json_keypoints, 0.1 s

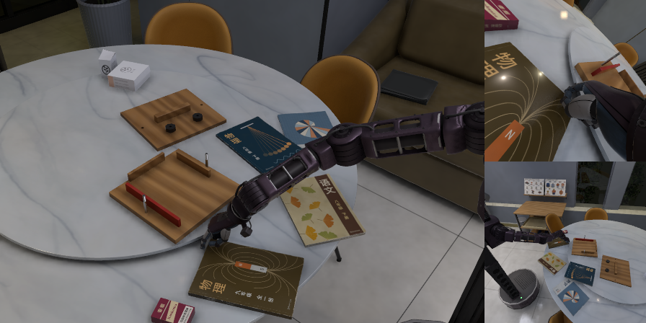R 630 -336 -8, -9 5 -99, 86 -50 -10, 0, tips 28 65 80, 24 93 102, 4 34 54, -8 31 49, -19 31 46. Base. Camera 875 532 1020, -25 -73 -63, -95 31 2
{"arm": {"points": [640.1, -342.2, 111.6, 620.9, -330.9, -6.7, 638.1, -341.0, -8.8], "thumb": [27.7, 65.5, 79.7], "index": [23.6, 92.6, 102.3], "middle": [4.5, 33.6, 54.0], "ring": [-8.3, 31.4, 49.3], "little": [-18.5, 31.4, 46.0]}, "base": [0.0, 0.0, 0.000]}

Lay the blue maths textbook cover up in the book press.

{"arm": {"points": [637.3, -340.4, 108.7, 618.6, -329.3, -9.8, 635.8, -339.4, -11.7], "thumb": [27.7, 66.1, 79.8], "index": [23.2, 92.2, 102.5], "middle": [4.5, 33.7, 54.0], "ring": [-8.5, 31.8, 49.7], "little": [-18.4, 31.4, 45.9]}}
